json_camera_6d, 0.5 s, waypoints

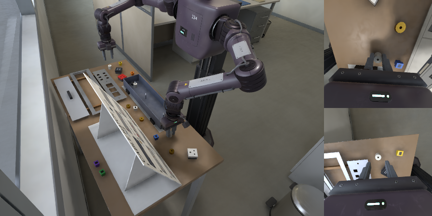R -375 -354 1418, -6 72 69, 84 -34 43, 42. L 44 130 1034, -6 73 68, -83 34 -44, 23. Base. Camera 830, 6 -73 -69
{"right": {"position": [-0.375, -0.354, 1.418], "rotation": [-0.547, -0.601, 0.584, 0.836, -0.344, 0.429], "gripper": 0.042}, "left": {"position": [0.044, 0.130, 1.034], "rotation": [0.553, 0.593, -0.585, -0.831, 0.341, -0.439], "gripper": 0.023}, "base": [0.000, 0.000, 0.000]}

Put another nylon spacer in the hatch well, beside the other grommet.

{"right": {"position": [-0.375, -0.354, 1.418], "rotation": [-0.547, -0.601, 0.583, 0.835, -0.344, 0.429], "gripper": 0.042}, "left": {"position": [0.032, 0.033, 1.022], "rotation": [0.553, 0.594, -0.585, -0.831, 0.342, -0.439], "gripper": 0.000}, "base": [0.000, 0.000, 0.000]}
